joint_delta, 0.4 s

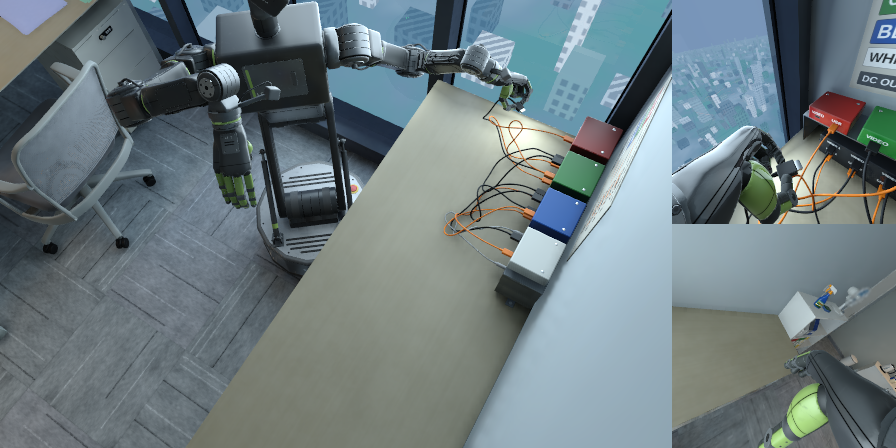R joints 123 19 -77 79 -96 101 -121, 501 -49 526, 0 0 -100, 100 0 0, 96, tips 15 -12 123, 21 106 124, 4 106 125, -13 107 122, -28 104 102. L joints -29 33 73 120 20 -95 78, 164 690 201, 45 20 -87, 41 -91 1, 7, tips 18 -31 107, 18 -61 108, 6 -45 63, -10 -42 56, -22 -42 51. Torso joints 473. Base. Camera 1136 160 1526, -45 -3 -89, 10 99 -8

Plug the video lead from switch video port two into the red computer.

R499502500502500500500500 L593597379283332500671493t501482490i504519488m500501501r500500500l500500500
